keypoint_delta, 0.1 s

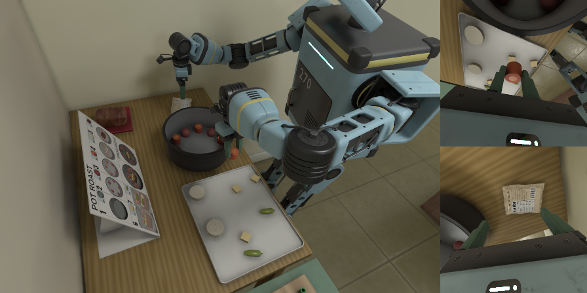R -119 680 989, 0 100 0, -19 0 98, 110. L 99 646 593, 10 98 -17, 84 1 54, 33. Base. Camera 808, 6 72 69, 100 -8 0

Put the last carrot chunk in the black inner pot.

R500500500 L463502546492501509502501510 B500500500
